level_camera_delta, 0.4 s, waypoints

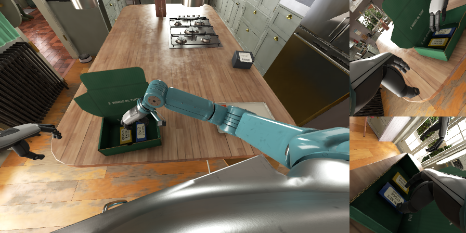R -164 483 289, -4 98 17, -98 0 -20, 53, tips 16 12 124, 21 80 126, 4 81 125. L -439 418 169, 0 100 0, -20 0 -98, 60, tips 15 -9 124, 21 -84 125, 4 -84 126. Base. Head -18 55. Camera 1475, 0 82 57, 100 0 0

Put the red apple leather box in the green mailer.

R560461510499501500521t500490500i500511500m500510500 L500500500500500500501t500500500i500500500m500500500 B500500500
